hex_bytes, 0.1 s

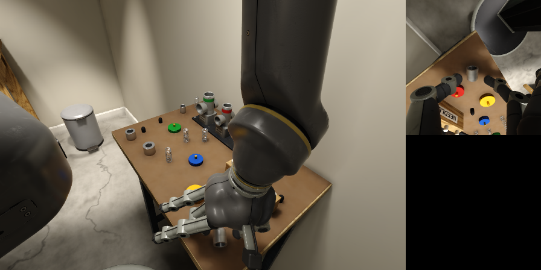R 52 405 209, -12 99 9, -99 -12 2, 46, tips 0 -36 176, 30 124 157, 0 33 178, -30 123 159. Camera 458, 2 61 79, 100 -3 0

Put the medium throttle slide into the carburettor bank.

80D8037F180B72B7EEB36800800800800800800800800800800800800
